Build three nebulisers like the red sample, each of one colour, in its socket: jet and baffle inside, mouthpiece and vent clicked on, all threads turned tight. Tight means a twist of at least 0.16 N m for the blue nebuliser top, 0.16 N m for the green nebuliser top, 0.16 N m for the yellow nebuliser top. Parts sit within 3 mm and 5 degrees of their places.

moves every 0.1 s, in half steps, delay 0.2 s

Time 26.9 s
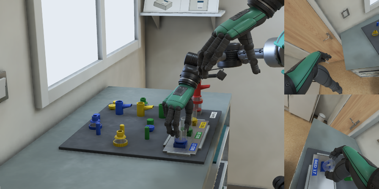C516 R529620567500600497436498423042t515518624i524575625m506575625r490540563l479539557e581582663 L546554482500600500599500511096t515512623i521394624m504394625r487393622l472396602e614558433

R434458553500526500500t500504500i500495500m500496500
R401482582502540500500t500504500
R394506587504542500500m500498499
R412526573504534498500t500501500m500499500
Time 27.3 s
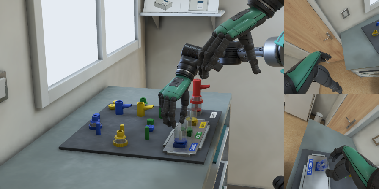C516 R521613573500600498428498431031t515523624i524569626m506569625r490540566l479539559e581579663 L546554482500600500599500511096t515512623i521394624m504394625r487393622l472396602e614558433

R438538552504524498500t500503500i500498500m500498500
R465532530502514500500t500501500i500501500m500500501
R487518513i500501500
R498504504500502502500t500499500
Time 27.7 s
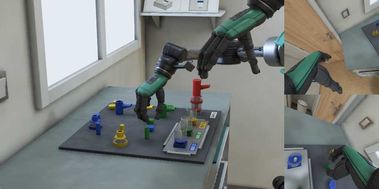C516 R504618586501600500415501448026t515526624i523567626m506567625r490540566l479539559e580581663 L546554483500600500599500511096t515512623i521394624m504394625r487393622l472396602e614558433

hold
hold
hold
hold
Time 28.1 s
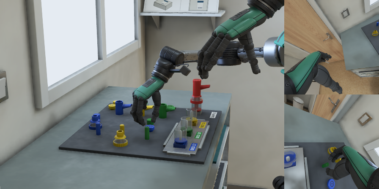C516 R504620587500600500414500449027t515526624i524568626m506568626r490540566l479539559e581581663 L546554482500600500599500511096t515512623i521394624m504394625r487393622l472396602e614558433

R498510498
R498520498t500503500i500497500m500496500
R498526498t500505500i500495500m500494500
R500522500t500505500i500495500m500494500
R500514498t500504500i500494500m500494500
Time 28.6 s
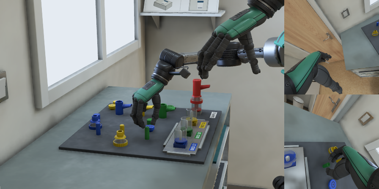C516 R503623587500600500414500449020t515529624i524564626m506564626r490540566l479539559e581582662 L546554482500600500599500511096t515512623i521394624m504394625r487393622l472396602e614558433

Rt500504500i500494500m500494500
Rt500504500i500494500m500494500
Rt500504500i500494500m500494499
Rt499500500i500494500m500499499
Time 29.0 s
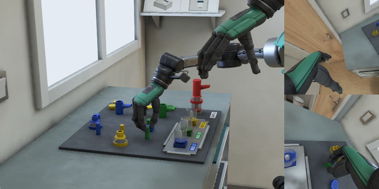C516 R503625587500600500414500449010t515533625i524558626m506558626r490540566l479539559e581583662 L546554482500600500599500511096t515512623i521394624m504394625r487393622l472396602e614558433

R500488500t500503499i500498499m500497499
R500466500t500509497i499498498m500496498r500500499l500500499
R512436501t501511497i499498498m500495498r500500497l500500497
R534408504500498500500l501500497
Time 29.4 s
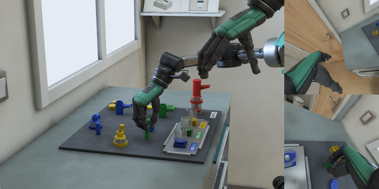C516 R503621587500600500414500449008t515533624i524556625m506556626r490540565l479539559e580582662 L546554482500600500599500511096t515512623i521394624m504394625r487393622l472396602e614558433

R559400508500494500500t501508498i499496499r500500497
R581406511500492500500t501509497r500500497l501501498
R597436512500490500500t500510497i499494498m499494497l500500498
R611474514500490498500t500511497r500500497l500500498
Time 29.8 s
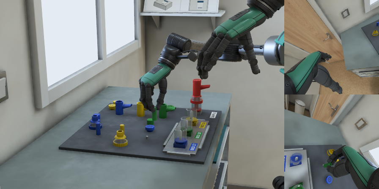C516 R513604588499600500415499447007t516534624i524557626m507556626r490540562l479539556e584576667 L546554482500600500599500511096t515512623i521394624m504394625r487393622l472396602e614558433

R603502513500490498500l500500498
R581514511500492498500r500501497l500501498
R550514505l500501498
R522508502500498498500
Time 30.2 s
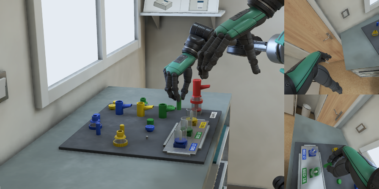C516 R534602591499600500419499441006t516535624i524556625m506556625r490541558l479540553e596573675 L546554483500600500599500511096t515512623i521394624m504394625r487393622l472396602e614558433

Rr500501498l500501499
hold
R500500500
R500502500r499501499l500501499
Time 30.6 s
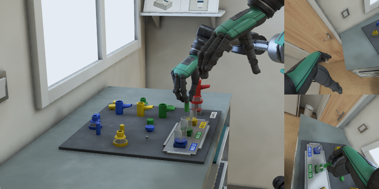C516 R535603591500600500419500441006t516535624i524556625m506556625r490542556l478541551e598573676 L546554482500600500599500511096t515512623i521394624m504394625r487393622l472396602e614558433

R500516500502500500500
R500532500
R500538500502500500500
R500536500
